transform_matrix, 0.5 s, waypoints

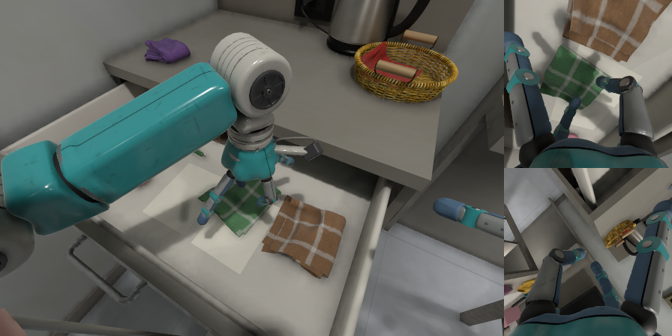R 345 -130 238, 77 18 -61, 59 15 79, 16, tips 0 -15 123, 96 0 109, 0 15 123, -96 0 108. L 352 171 70, 1 0 -100, -32 -95 -1, 36, tips 0 25 123, 96 0 109, 0 -25 123, -96 0 108. Base. Head 31 49. Camera 143 41 412, 56 34 -75, 52 -85 0
right matrix: -0.236 0.593 0.770 0.345 0.972 0.147 0.184 -0.130 -0.004 0.792 -0.611 0.238; gripper: 0.016; thumb: 0.000 -0.015 0.123; index: 0.096 0.000 0.109; middle: 0.000 0.015 0.123; ring: -0.096 0.000 0.108
left matrix: 0.947 -0.322 0.006 0.352 -0.322 -0.947 0.003 0.171 0.004 -0.005 -1.000 0.070; gripper: 0.036; thumb: 0.000 0.025 0.123; index: 0.096 0.000 0.109; middle: 0.000 -0.025 0.123; ring: -0.096 0.000 0.108
base: 0.000 0.000 0.000
head: 0.548 0.849

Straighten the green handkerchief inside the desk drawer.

right index: 0.097 0.000 0.109; ring: -0.097 0.000 0.109
left matrix: 0.626 -0.780 0.006 0.347 -0.780 -0.626 0.000 0.183 0.004 -0.005 -1.000 0.061
head: 0.546 0.846
